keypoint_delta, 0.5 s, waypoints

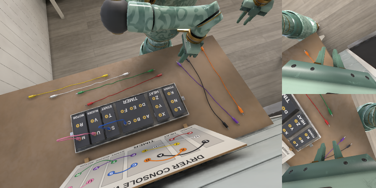R 178 521 389, -15 99 0, 0 0 100, 24. L 529 526 620, 6 99 15, 91 0 -41, 24. Base. Camera 1534, -2 93 37, 100 2 0

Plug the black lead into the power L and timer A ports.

R575528441488498497443487483 L460526457477498537472489522 B500500500
